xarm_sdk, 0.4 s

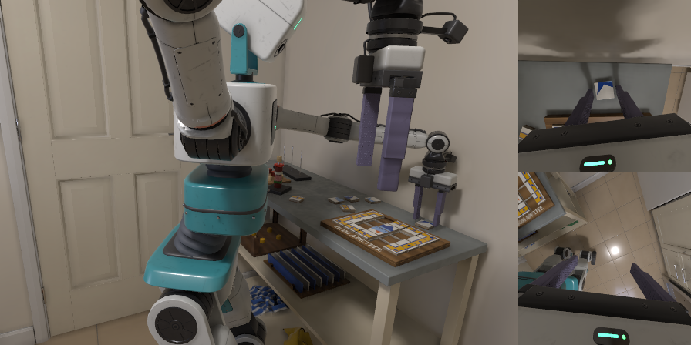R 312 -311 318, 0 0 -100, 0 -100 0, 128. L 653 248 28, 6 6 -100, 68 -73 0, 54. Base. Camera 177 -799 433, -8 96 -26, 100 9 4
right.set_servo_cartesian([312.0, -310.7, 318.4, -180.0, 0.0, 0.0])
right.set_gripper_position(850)
left.set_servo_cartesian([652.7, 247.6, 28.1, -179.9, -4.8, 42.8])
left.set_gripper_position(358)
base.move(0.0, 0.0, 0.0)

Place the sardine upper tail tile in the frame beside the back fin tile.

right.set_servo_cartesian([312.1, -310.6, 318.4, -180.0, 0.0, 0.0])
left.set_servo_cartesian([653.4, 248.0, 19.9, -179.9, -4.9, 42.8])
left.set_gripper_position(265)
